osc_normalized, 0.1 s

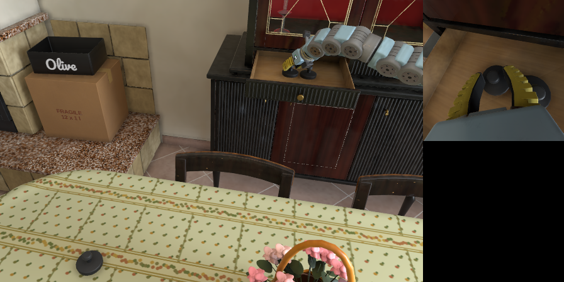R 675 -545 232, 21 -68 -71, -96 -29 0, 42. Base. Camera 1096 728 810, -5 -79 -61, -100 6 1

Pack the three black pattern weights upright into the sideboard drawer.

[-0.005, 0.019, 0.031, 0.000, 0.000, 0.000, -0.17, 0.000, 0.000, 0.000]
